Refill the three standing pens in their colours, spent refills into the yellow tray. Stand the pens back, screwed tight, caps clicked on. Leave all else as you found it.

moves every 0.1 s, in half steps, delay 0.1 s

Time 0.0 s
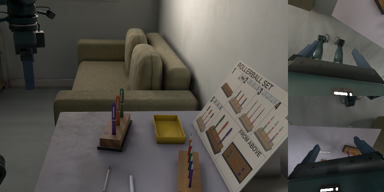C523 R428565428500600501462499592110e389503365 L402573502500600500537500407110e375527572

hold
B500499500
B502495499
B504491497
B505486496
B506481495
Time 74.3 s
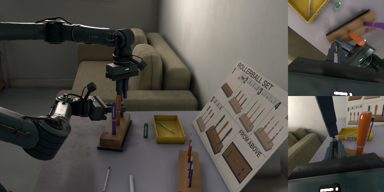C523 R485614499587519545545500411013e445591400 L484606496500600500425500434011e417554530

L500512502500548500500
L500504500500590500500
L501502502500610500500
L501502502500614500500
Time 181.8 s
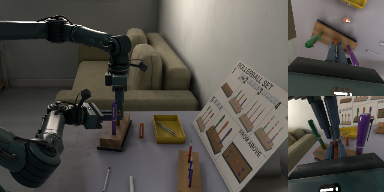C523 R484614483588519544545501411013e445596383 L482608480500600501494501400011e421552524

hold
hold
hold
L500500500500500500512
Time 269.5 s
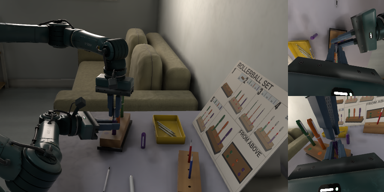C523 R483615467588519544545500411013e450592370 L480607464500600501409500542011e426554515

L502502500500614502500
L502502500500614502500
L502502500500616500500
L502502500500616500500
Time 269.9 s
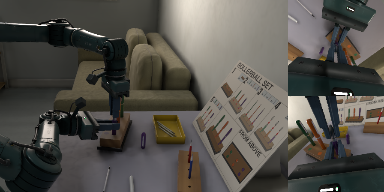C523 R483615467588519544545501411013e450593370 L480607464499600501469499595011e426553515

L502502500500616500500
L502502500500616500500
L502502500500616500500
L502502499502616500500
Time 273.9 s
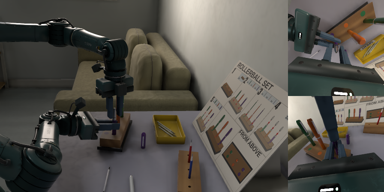C523 R483615467588519544545500411013e450593370 L480608464500600501567499575023e426553515

L500500500500386500500
L500500500500386498500
L500500500502384499500
L500500498500384498500
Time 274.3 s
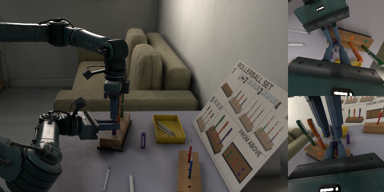C523 R483615467588519544545500411013e450593370 L481608464500600501489499599023e426553515

L500500498500384500500
L500500500500386500500
L500500500500386500500
L500500500500384498500
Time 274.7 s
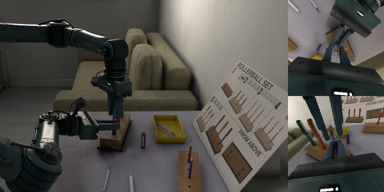C523 R483615467588519544545500411013e450593370 L481608464500600501419499559023e426554515

L500500500502384499500
L500500500502384500500
L500500500500394500500
L500500500500432498500
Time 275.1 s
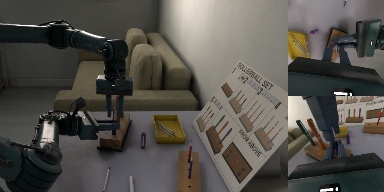C523 R483615467588519544545500411013e450593370 L481608464499600501402500479023e426555515

L500500500500474500500
hold
L500500500500500500500
hold
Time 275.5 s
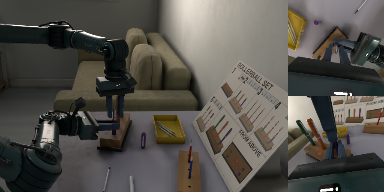C523 R483615467588519544545500411013e450593370 L481608464499600501409500459023e426555515

L500500500500500500477
hold
hold
hold
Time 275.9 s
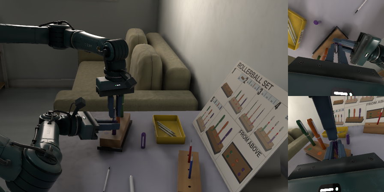C523 R483615467588519544545500411013e450593370 L480608464499600501409500459011e426555515

hold
hold
L500500500500526500500
L500500500500570500500
L500500500500602500500
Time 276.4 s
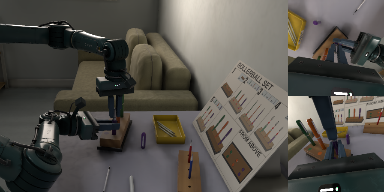C523 R483615467588519544545500411013e450593370 L480608464499600501404500472011e426555515

L500500500500612500500
L500500500500614500500
L500500500500616502500
L502500500500616502500
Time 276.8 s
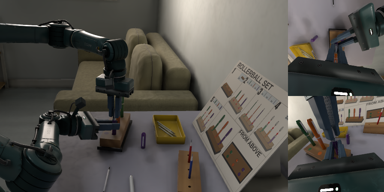C523 R483615467588519544545500411013e450593370 L480608464500600501414500551011e426554515

L502500500500614502500
L500500500500614500500
L500500500500616500500
L500500500500616500500
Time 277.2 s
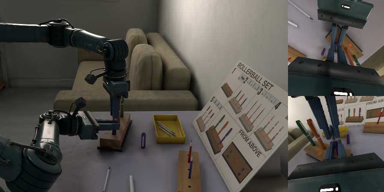C523 R483615467588519544545501411013e450593370 L480608464500600500480500598011e426553516

L500500500501614502500
L500500500501614502500
L500500498502616500500
L502500499500616500500
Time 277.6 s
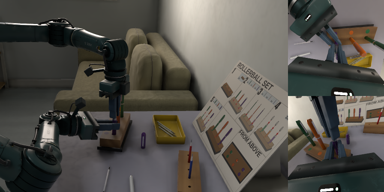C523 R483615467588519544545501411013e450593370 L480608464499600501559500581011e426553515

L502500499500616500500
L500500500500614500500
L500500498500614500500
L500500498500616502500
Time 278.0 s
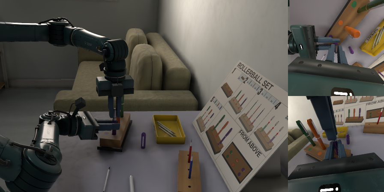C523 R483614467588518544545501411013e450593370 L480608464500600501599500510011e426552515

L500500498500616502500
L500500498500616502500
L500500498500614500500
L500500498500614502500
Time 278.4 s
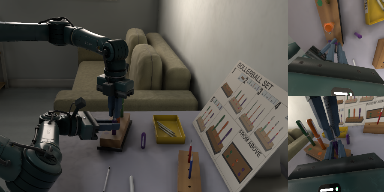C523 R483615467588519544545501411013e450593370 L481608464500600501574501433011e426551515

L500500500500616502500
L500500500500616502500
L498500500500614502500
L500500500502590500500
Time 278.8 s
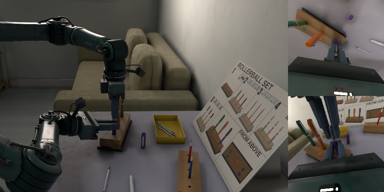C523 R483615467588519544545501411013e450593370 L481608464500600500500500400011e426551515

L500500500502546500500
hold
hold
L500500500502500500512
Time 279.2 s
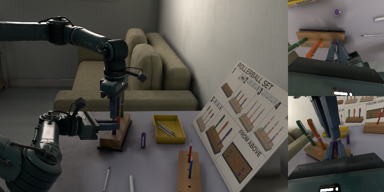C523 R483615467588518544545501411013e450593370 L481608464500600500470500405011e426551515

hold
hold
L500500500500500500500
L500500500500492500500
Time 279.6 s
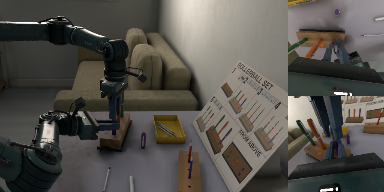C523 R483615467588519544545500411013e450593370 L481608464500600501469501405023e426551515

L500500500500454500500
L500500500500412498500
L500500500500390498500
L500500500500386500500
